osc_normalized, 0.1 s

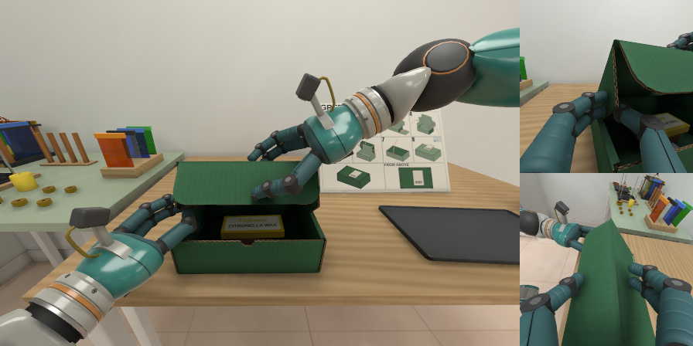R 451 -2 953, 11 82 -56, 97 3 23, 62, tips 0 -40 146, 12 39 146, -12 39 146. L 459 135 888, 96 -27 6, -28 -96 1, 0, tips 0 8 145, 12 -6 146, -12 -7 146. Base. Head 0 24. Camera 200 0 1064, 92 0 -40, 0 -100 0

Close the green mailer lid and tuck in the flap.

[0.053, 0.005, -0.046, 0.002, 0.069, 0.000, 0.01, 0.000, 0.000, 0.000, 0.000, 0.000, 0.000, 0.000, 0.000, 0.000, 0.000, 0.000, 0.000, 0.000, 0.000, 0.000, 1.00, 0.000, 0.000, 0.000, 0.000, 0.000, 0.000, 0.000, 0.000, 0.000, 0.000, 0.000, 0.000, 0.000, 0.000]
